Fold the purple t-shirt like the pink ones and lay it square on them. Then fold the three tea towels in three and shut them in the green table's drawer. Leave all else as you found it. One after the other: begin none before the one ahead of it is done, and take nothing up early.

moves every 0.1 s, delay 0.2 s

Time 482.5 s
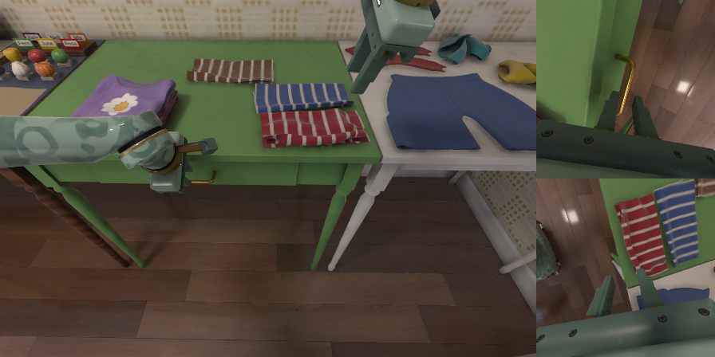C550 R534550343488595527502473596035e600507286 L453612342500590543501543410022e393538286 E500550

L500511505507500500500
L500512506505500500500
L500513508
L500514509501500500500
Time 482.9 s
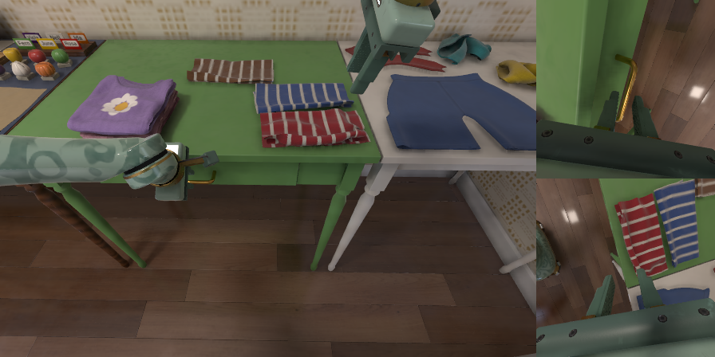C550 R534550343488595527502473596035e600507286 L452617344500585553501553415022e392543286 E500550

L500512509
L500507505501500500500
hold
L500500499
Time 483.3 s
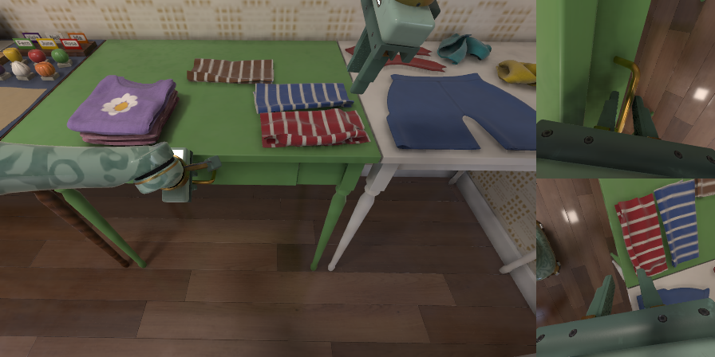C550 R534550343488595527502473596035e600507286 L452623348499584554501554416022e394547287 E500550

hold
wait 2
L500500499500500500496
L500501499500500500490
hold
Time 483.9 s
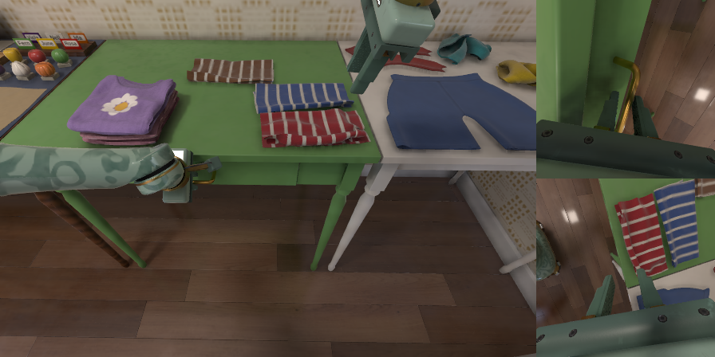C550 R534550343488595527502473596035e600507286 L452623348500584555501555416022e395547287 E500550

L500500500
L500500500500500500496
hold
hold
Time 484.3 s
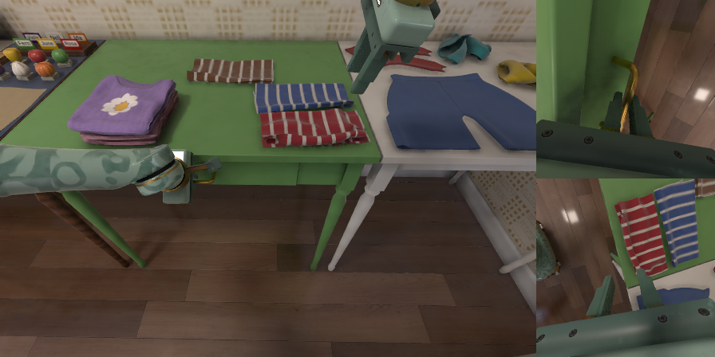C550 R534550343488595527502473596035e600507286 L452624348500584554501554416012e395548287 E500550

hold
L500499501500499500495
L500499501500499500495
L500499501501499500495
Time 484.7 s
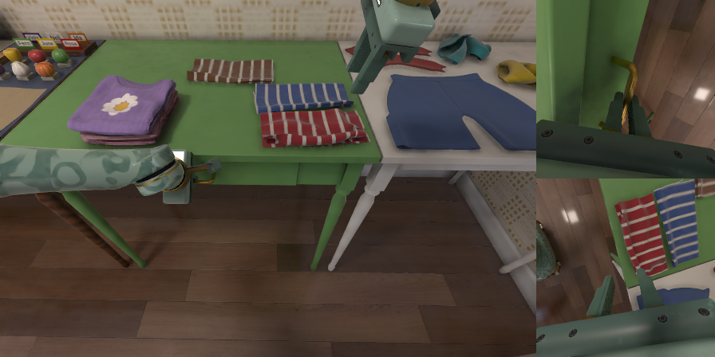C550 R534550343488595527502473596035e600507286 L452624348500584554500554416010e395548287 E500550

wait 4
L500499499
L500499496
L500499493
L500499490
L500500487
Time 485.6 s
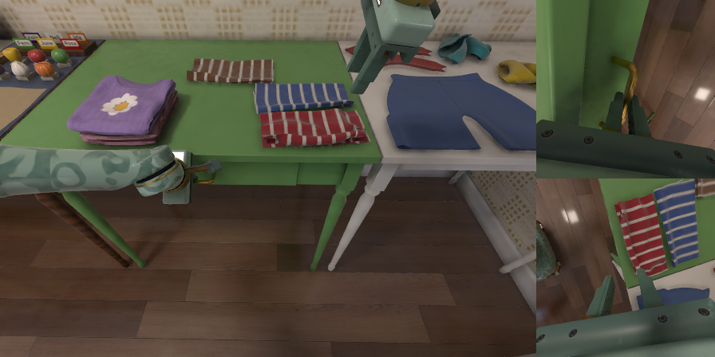C550 R534550343488595527502473596035e600507286 L452624348499584555500555416010e395547287 E500550

L501500486e497497498
L501500485499499499500e497496498
L500500483498499499500
L500500481497499499500
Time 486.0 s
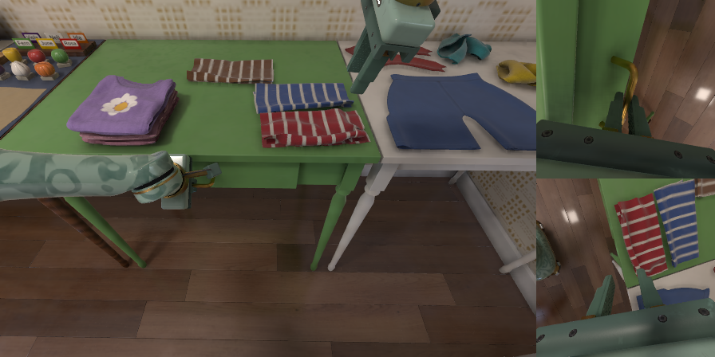C550 R534550343488595527502473596035e600507286 L452624344499583555500555417010e393547286 E500550

L500500480496499499500
L501500478496499499500
L501500477495500499500
L501501475494500499500
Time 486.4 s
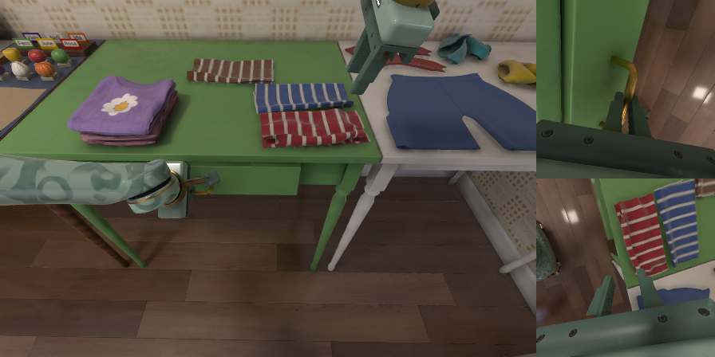C550 R534550343488595527502473596035e600507286 L452624339499584554500554416010e392546285 E500550

L501501474494499499500
L501501472494499499500
L501501470493500499500
L501501469492500499500
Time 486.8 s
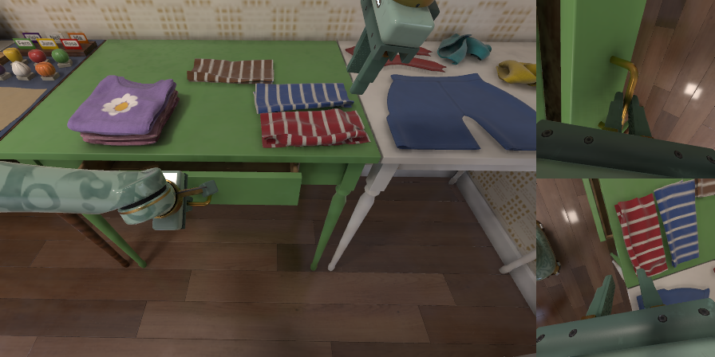C550 R534550343488595527502473596035e600507286 L452624330499587549500549413010e390546283 E500550

L501502468492500499500
L502502466492499499500
L502502466491499499500
L502502477
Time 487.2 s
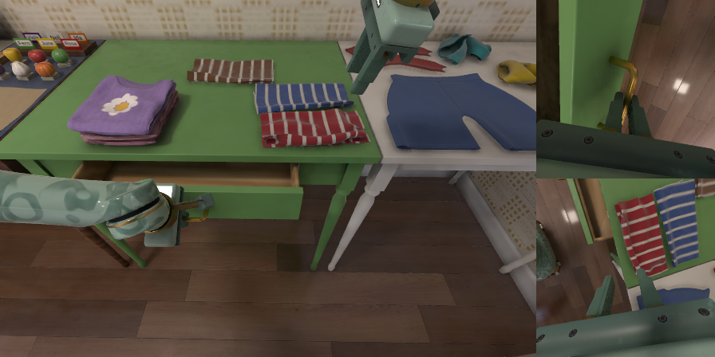C550 R534550343488595527502473596035e600507286 L452624319499591542500542409010e388545282 E500550

hold
hold
hold
L502502486495500499500
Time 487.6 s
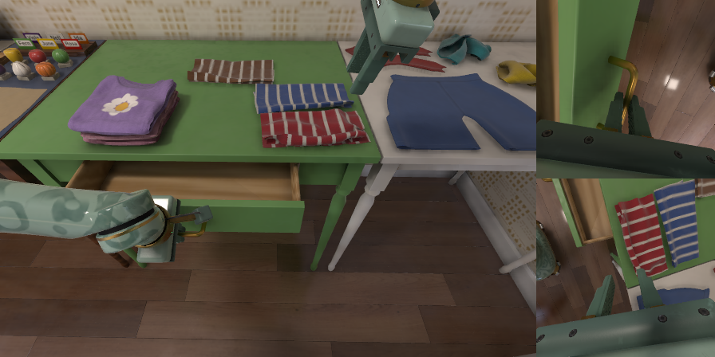C550 R534550343488595527502473596035e600507286 L452624311499593536500536407010e387545281 E500550

L502502478492500499500
L502503474492500499500
L503503474492500499500e499499500
L503503474491500499500
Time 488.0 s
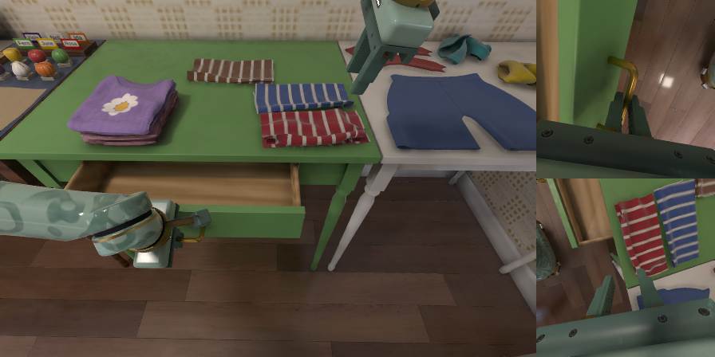C550 R534550343488595527502473596035e600507286 L452624307499595531500531405010e386545280 E500550

L503503474491500499500
L503503474491500499500
L503503475492500499500
L503503483
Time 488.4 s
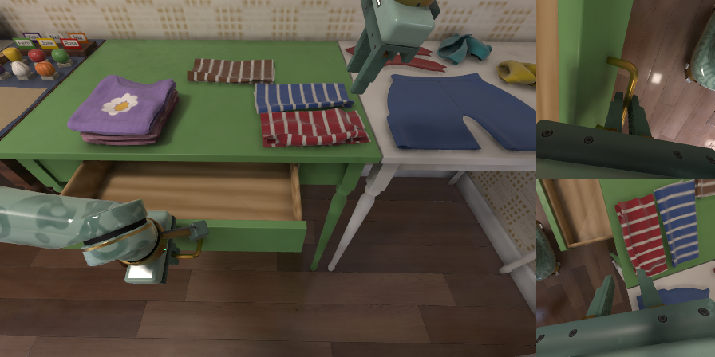C550 R534550343488595527502473596035e600507286 L452623299499597523500523403010e386544280 E500550

hold
hold
L502502497497500499510
L501501498497499499508
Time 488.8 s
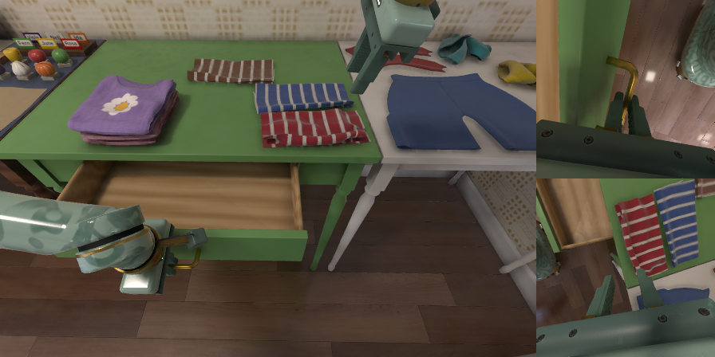C550 R534550343488595527502473596035e600507286 L452623293499598518500518402010e385544279 E500550

L500499501499499499500
L500499500500500499504
hold
hold
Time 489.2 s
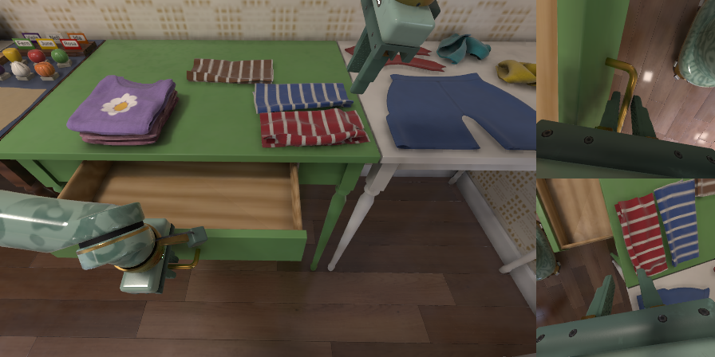C550 R534550343488595527502473596035e600507286 L452624293500599516501516401018e385544279 E500550

hold
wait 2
R501501501 L500490497
R503503502 L500479494
R505505504 L500473494
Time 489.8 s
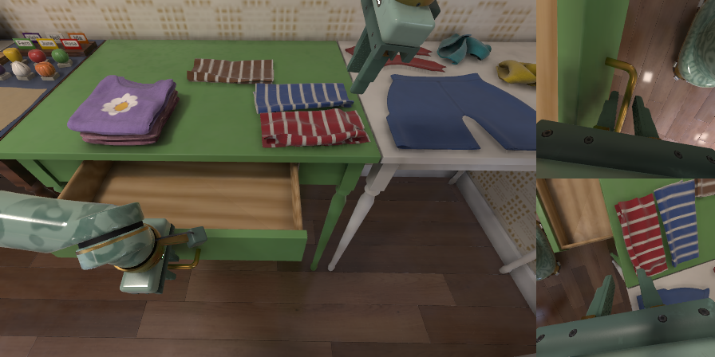C550 R534550343488595527502473596035e600507286 L452623293500599516501516401023e385544279 E500550

R506507505 L500471497500500500503
R508510507 L501466502
R510513508 L504461507499500499504
R511516509 L508463512498500498500
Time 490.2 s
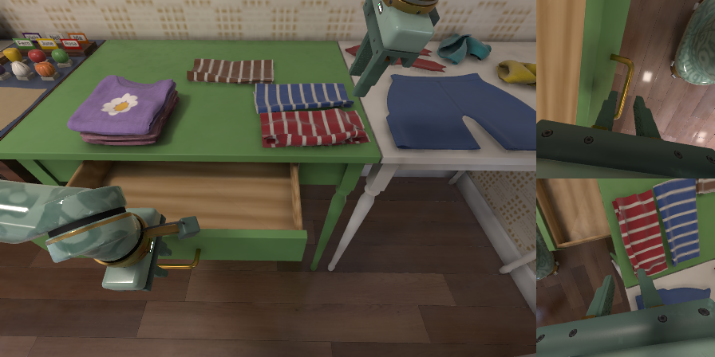C550 R536553345488595527502473596035e601509286 L453611292500599516501516401026e383539278 E500550

R511517509 L509468516498500498503
R510516509 L511477517499501498500
R509515508 L512485518499501498500
R508514507 L513490519499500498500
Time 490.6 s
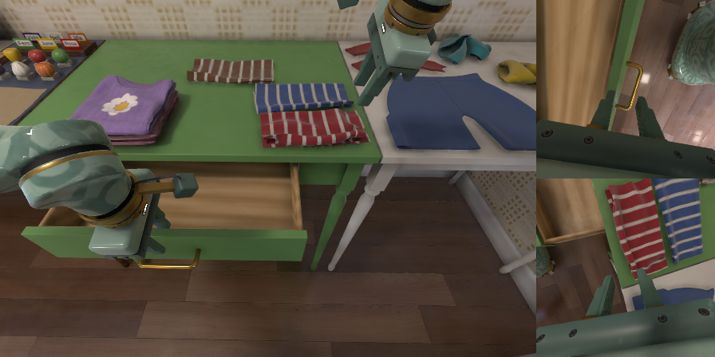C550 R541560349488595527502473596035e603513287 L456596298503599514501514401033e384530278 E500550

R508514508499500500500 L514491521500500498504
R508513508 L516492522500500498500e514494512
R508513507499500500500 L518492524500500498500
R508513507498500500500 L519492525499500498500
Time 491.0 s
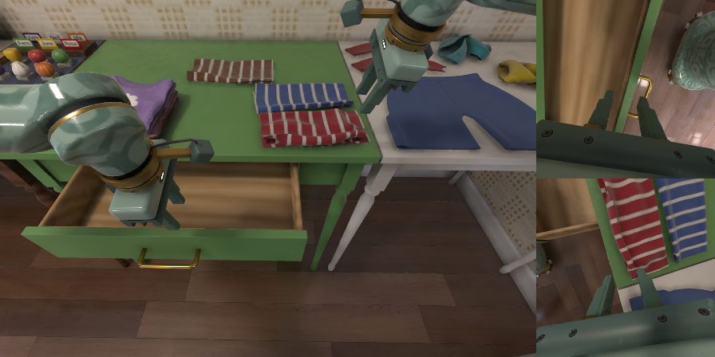C550 R545567353488596526502474596035e604516288 L462592307506599513501513401037e388528282 E500550

R507513507498499500503 L520493526499500498504
R506512507498499500500 L522494528500500498500
R506512506498500501500 L524494530500500498500
R506512506497500501500 L525495531500500498500
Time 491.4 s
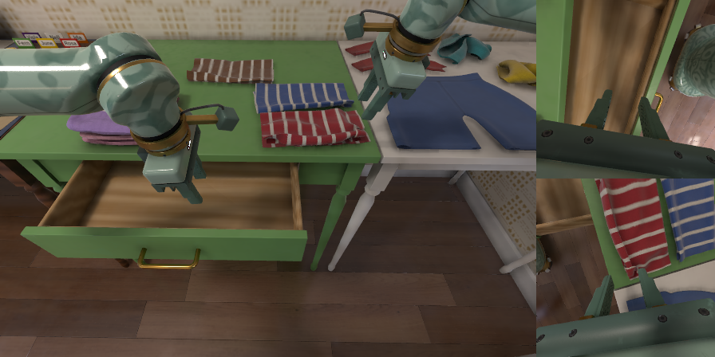C550 R548572356488596524501476597038e603520289 L470589319508599511502511401041e396526288 E500550

R506511506497500500500 L526495532500501498500
R505512506497499500500 L528495534500501498500
R505511506497499500504 L530496536501500498503
R504510505496500500500 L532497538501500498500
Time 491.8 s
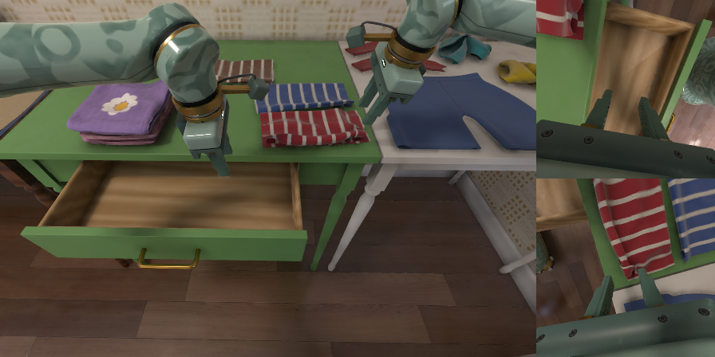C550 R551578359487597519501481598038e602523290 L481587333511599510501510400041e409526295 E500550

R503510504496500501500 L533498539
R503509505496499501500 L534499541500500499500
R503508505497499500500 L533499540501500499500
R501505502498500500500 L521499524501500499500
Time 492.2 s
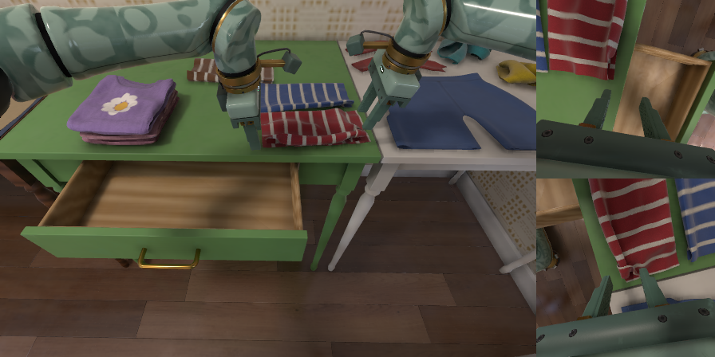C550 R552583362486598513500487599042e599525292 L495586350513599510501510400044e427527301 E500550

R500500500499500500503 L506500507
R499498499
L499499500
hold
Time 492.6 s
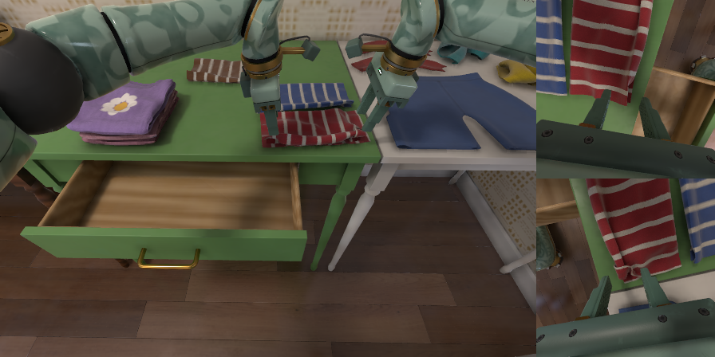C550 R553585363486598510500490599045e596527294 L502586359513599510501510400044e444528302 E500550

hold
hold
hold
hold
hold
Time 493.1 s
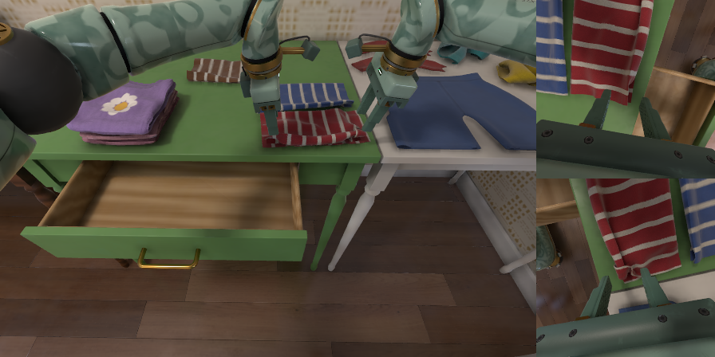C550 R553585363486598510500490599045e596527294 L502586359514599510501510401044e444528302 E500550

R500500500
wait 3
R497508499500500501496 L500509501500500499497
R494518500500500501494 L500519503
R494520500500500501500 L500520504500500499500
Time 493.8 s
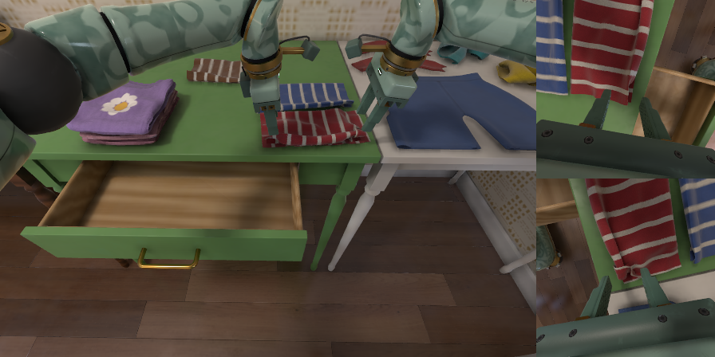C550 R553585363486598510500490599045e596527294 L502586359514599510501510401044e444529302 E500550

R495516500 L500517503501500499500
R497512499 L500512501501500499500
R499509500 L500510500
R500508500 L500508500
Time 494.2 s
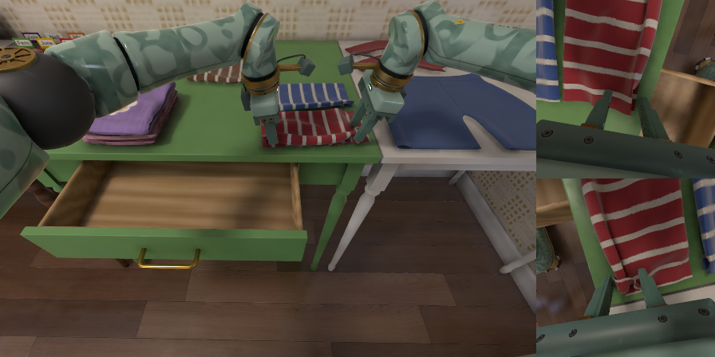C550 R550593363484598510500490599039e595531295 L502595360515598510502510401041e444534302 E500550

R500507500 L500507499
R500505499 L500504499
R500503499 L500502500
L500501500
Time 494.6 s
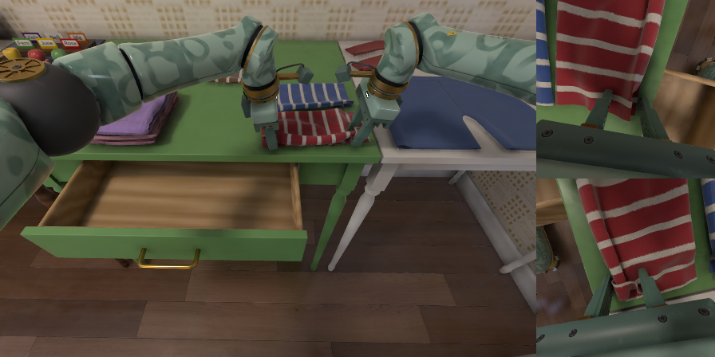C550 R550597364484598510500490599039e595533295 L502598361516598510502510401041e444536302 E500550

L500500500500500500497
L500499500500500500508
hold
hold
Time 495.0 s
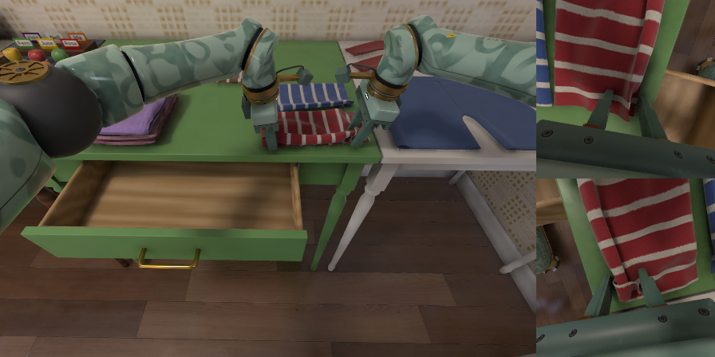C550 R550597364484598510500490599039e595534295 L502599361516598510502510401038e444537303 E500550

hold
hold
R500501500500500500495 L500499499500500500494
hold
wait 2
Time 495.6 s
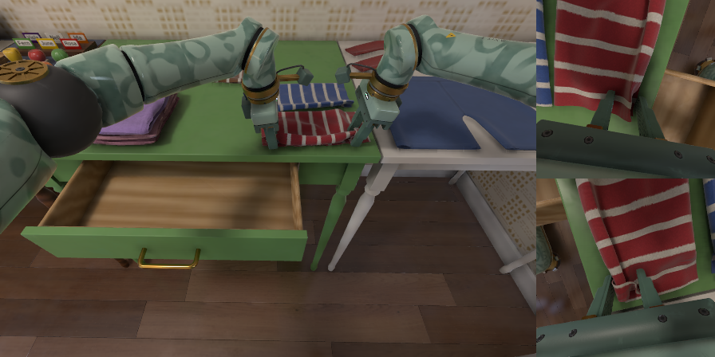C550 R551598364484598510500490599034e595534295 L502599361516598510502510401033e444537303 E500550

L500500500
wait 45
R500500499501500500493 L500499500500500500495
hold
hold
hold
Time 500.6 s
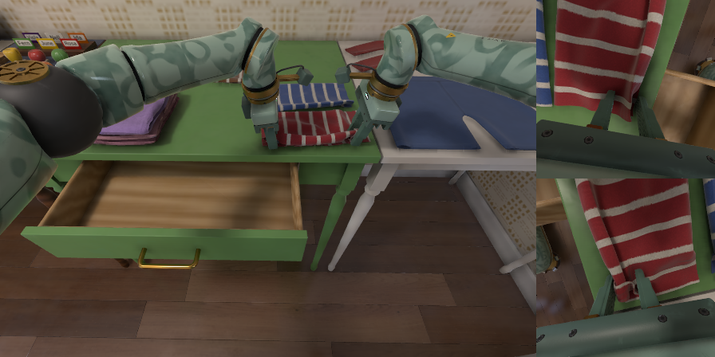C550 R551598364484598510500489599027e595534295 L502599361516598510502510401031e445537303 E500550

R500500500500500500495 L499500499500500500494
hold
hold
hold
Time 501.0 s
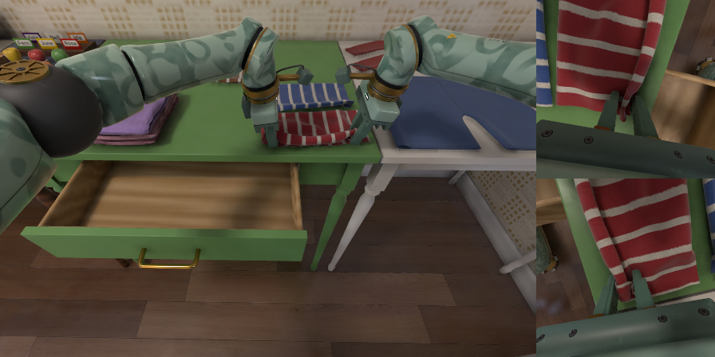C550 R551598364484598511500489599022e595534295 L502599361516598510502510401022e444537303 E500550

R500500499500500500494 L500499499500500500494
hold
hold
L500500500
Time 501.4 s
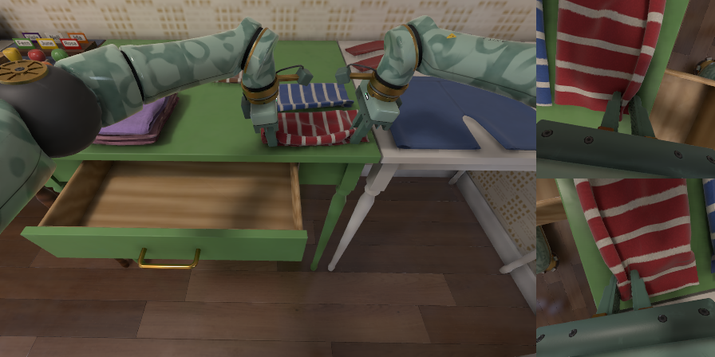C550 R551598364485598511500489599016e595534295 L502599361516598510502510401016e444537303 E500550

R500500500500500500494 L500500500500500500495
hold
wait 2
R499500499500500500496 L500499500500500500496
hold
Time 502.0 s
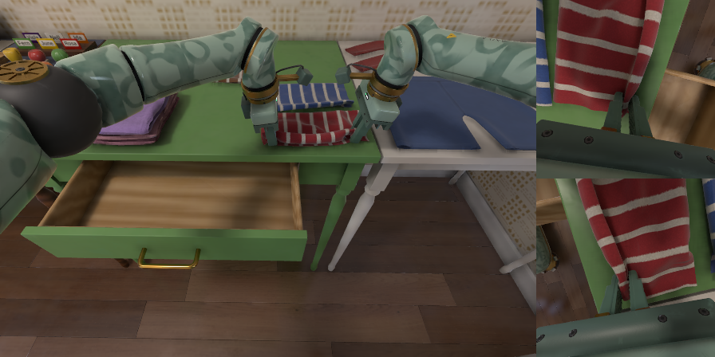C550 R551598364485598511500489599012e595534295 L502599361516598510502510401011e444537303 E500550

R500501500 L500502500
hold
R500501500500500500495
R500501500500500500495
hold
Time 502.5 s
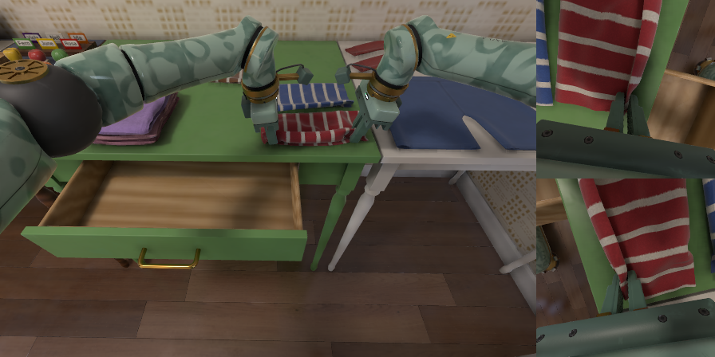C550 R550597364485598511500489599009e595534295 L502598361516598510502510401007e445536303 E500550

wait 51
R500494501 L500493502501500500500
R500486503501500500500 L500485504
R499480504 L499481504502500500495
R499478503502500500500 L499480503
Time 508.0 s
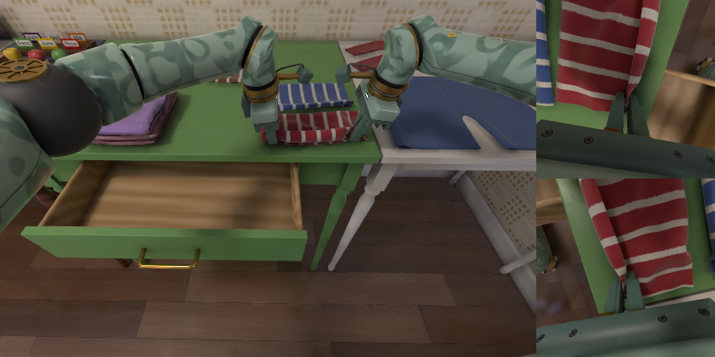C550 R551596364485598511500489599005e595533295 L502597361516598511502511401005e444536303 E500550

R500479503 L499479504501499500500
R500479503501500500500 L500479504501500500500
R500478503501500500500 L500477503502500500500
R500477503502501500500 L499477503
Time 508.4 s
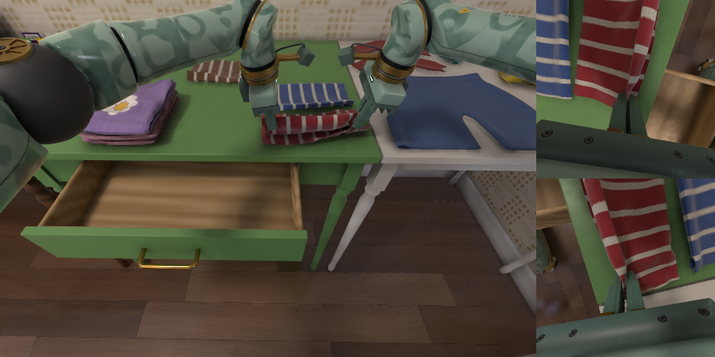C550 R551588366485598513500487599005e595529295 L502589363515598513502513401003e445531302 E500550

R499477503 L499477504501500500500
R499476503501500500500 L500477504501500500500
R500476503501500500500 L499476503502500500500
R500475502502500500500 L499475503
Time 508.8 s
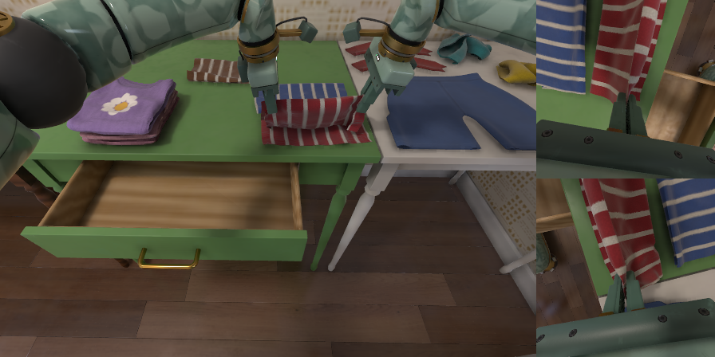C550 R550579367485598515501485599005e594524295 L501580365515598515502515401003e447526302 E500550

R499474502 L499474503501500500500
R499476502501500500500 L500475502501500500500
R499485501 L499486501
hold
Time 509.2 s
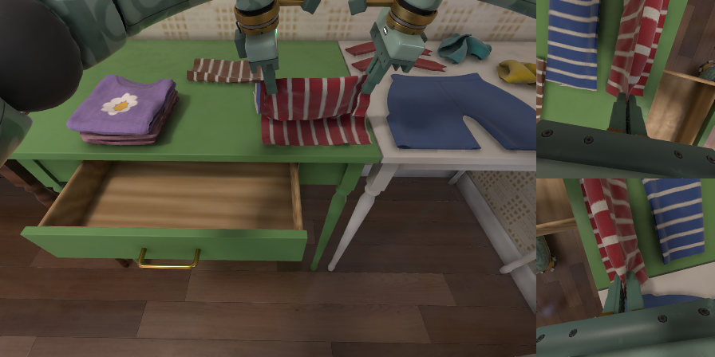C550 R550569368484597517500483599005e592519295 L501570367515597517502516401003e449520300 E500550

L500500500
hold
hold
hold
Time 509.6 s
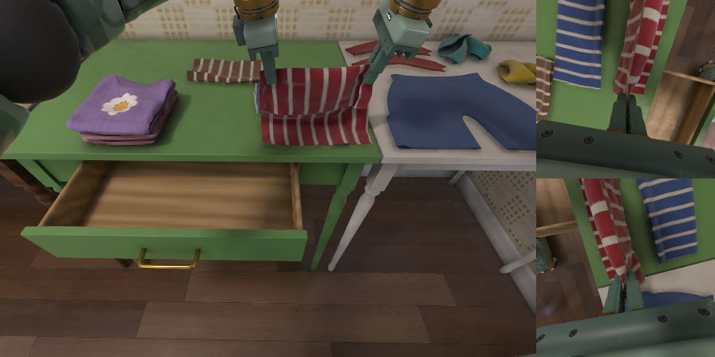C550 R550564369484597517500483599005e591517294 L501565368515597517502517401003e450518300 E500550

hold
hold
hold
hold
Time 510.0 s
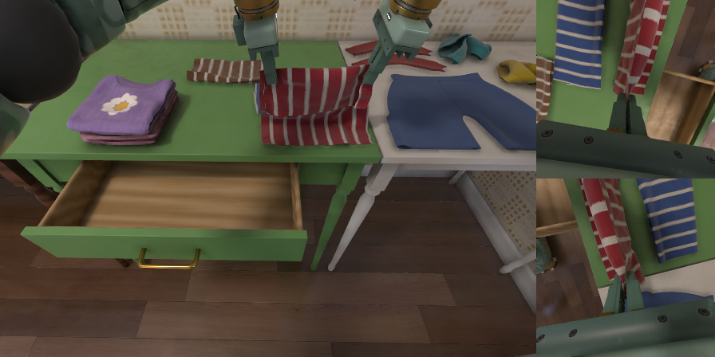C550 R550564369484597517500483599005e591517295 L501565368515597517502517402003e450518300 E500550

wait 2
R500489498 L500489498
R500478496 L500479496
R499475493 L499475493
R499476492 L499476493
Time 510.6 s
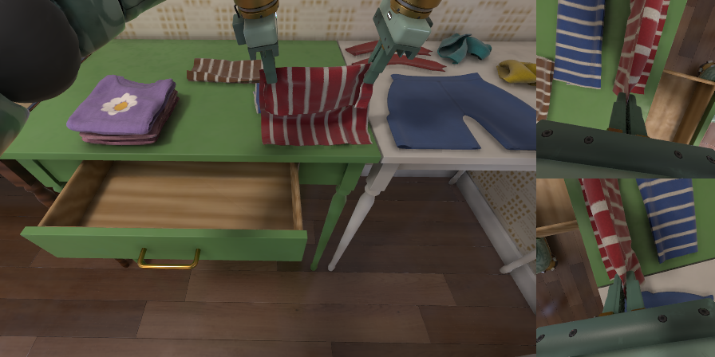C550 R550563369484597517500483599005e591516294 L501564368515597517502517401003e450518300 E500550

R499478492 L499477493
R499477492 L500478491
R499477490 L499477490
R497476489499500500500 L497476489499500500500
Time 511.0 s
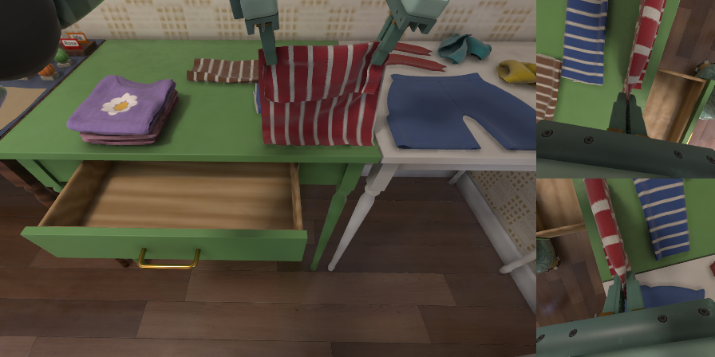C550 R550552366485597517500483599005e591511292 L501553365515597517502517402003e450512298 E500550

R495476487 L494476487
R493478486499500500500 L492477486499500500500
R491482484498500500500 L491482484498500500500
R490487483498500500500 L491488484498501500500
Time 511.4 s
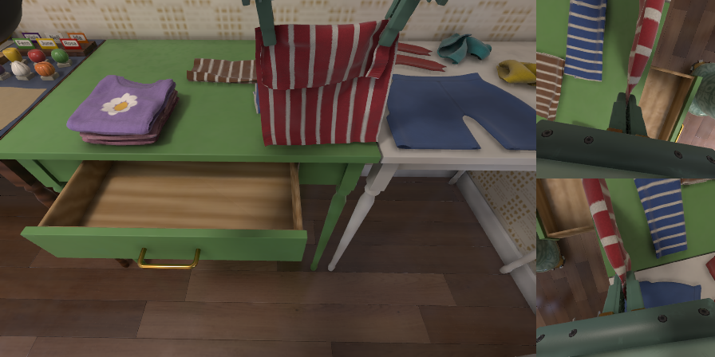C550 R548542361484597516500484599005e590505290 L499543361515597517502517401003e448506296 E500550

R489494483498500500500 L489494483498501500500
R487498482 L486498482498500500500
R483500481498500500500 L482500481498500501500
R480500480 L479500481
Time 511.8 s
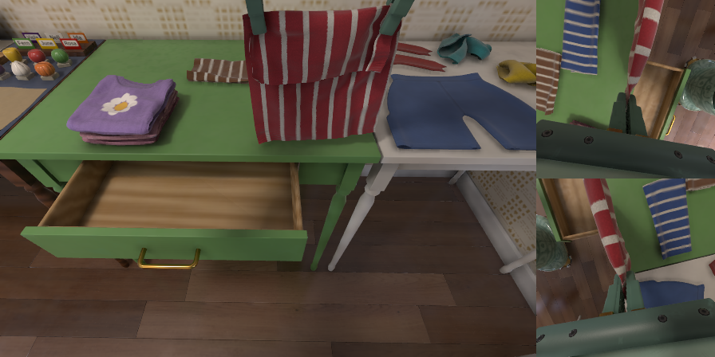C550 R544536355485598514500486599005e591501288 L495537354516598514502514401003e440501294 E500550

R478501480498499500500 L477500480498500500500
R476501479 L476501479498500500500
R475501479498500499500 L475501479498500501500
R475501479 L474501479498500501500
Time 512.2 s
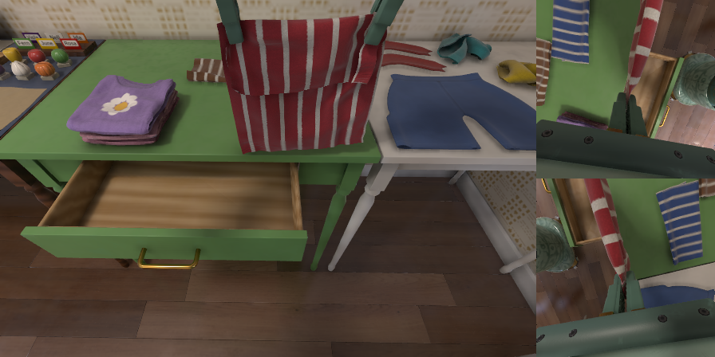C550 R536536346485598511500489599005e591500287 L487537346515598512502512401003e426500292 E500550

R475501479499500500500 L474502479498500501500
R476502480498500500500 L476502480498500501500
R478503482 L478502481498500501500
R479504482498500499500 L479503482498500501500
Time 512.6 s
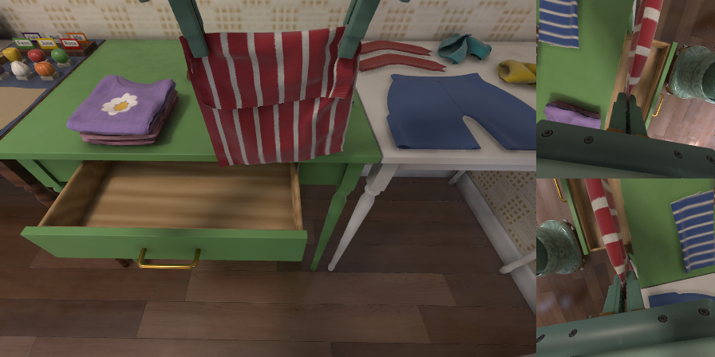C550 R525537337486599509500491600005e589500288 L476538336515598510502510400003e412500288 E500550

R481504483 L481505484498500501500
R483506484498500500500 L482507485498500501500
R484509486 L483509485498500500500
R485512487498499500500 L484512486498501500500
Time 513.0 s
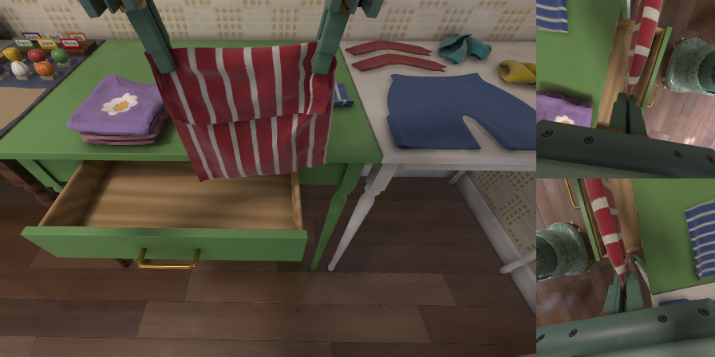C550 R516539329487599507500493600005e584499290 L467540329514599507502507400003e402502283 E500550

R485515486 L485515487498501501500
R485517486498500500500 L486517487498500501500
R486519487498500499500 L486519488498500501500
R487521488498500499500 L486521488497500501500
